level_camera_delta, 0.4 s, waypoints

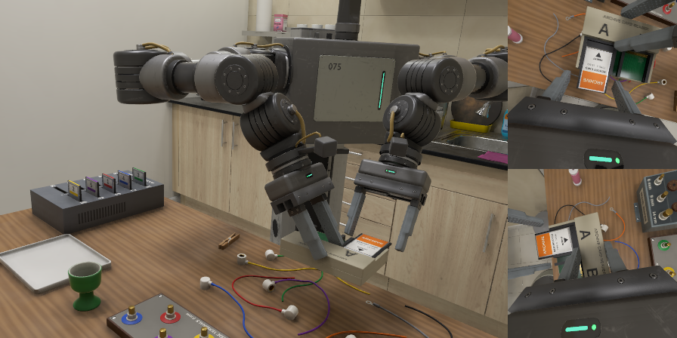R 127 289 606, 45 82 -35, -61 0 -79, 44. L 216 295 662, -30 87 -40, -80 1 61, 77. Camera 414, 1 28 96, 100 -5 0

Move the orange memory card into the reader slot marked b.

R500499500500500500490 L501499501500500501460
